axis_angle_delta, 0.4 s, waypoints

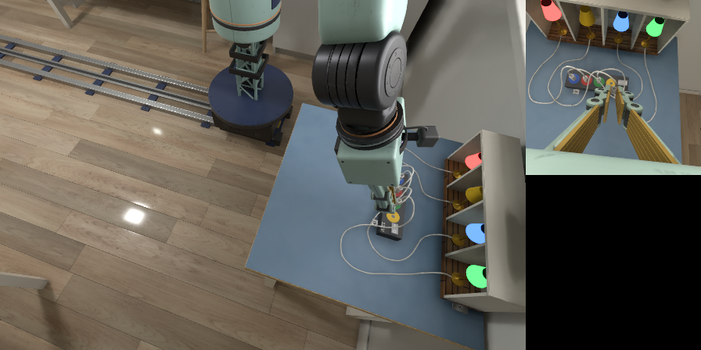R 615 -753 100, 47 -1 -88, -1 -100 0, 11. Base. Camera 431 -1031 629, -15 43 -89, 95 32 0

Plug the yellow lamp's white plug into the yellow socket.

position: 2.5 0.5 -2.6; rotation: 0.04 -1.00 0.05 11.0; gripper: 0.0
base: 0.0 0.0 0.0
